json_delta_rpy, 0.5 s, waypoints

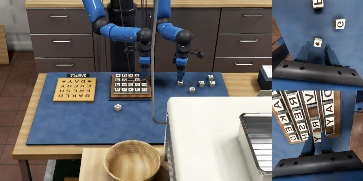R 407 114 77, 0 -1 -100, -100 1 0, 23. L 399 303 63, 0 0 -100, 96 -28 0, 44. Base. Camera 2104 35 1203, -81 2 -58, 2 100 1

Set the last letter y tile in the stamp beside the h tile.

{"right": {"position": {"x": 0.0, "y": -1.3, "z": -26.8}, "rotation": {"roll": 0.4, "pitch": -0.2, "yaw": 0.0}, "grip": 0.02}, "left": {"position": {"x": 0.4, "y": -0.9, "z": -27.1}, "rotation": {"roll": 0.0, "pitch": 0.1, "yaw": -0.7}}, "base": {"forward": 0.0, "left": -0.1, "turn_left": 0.0}}
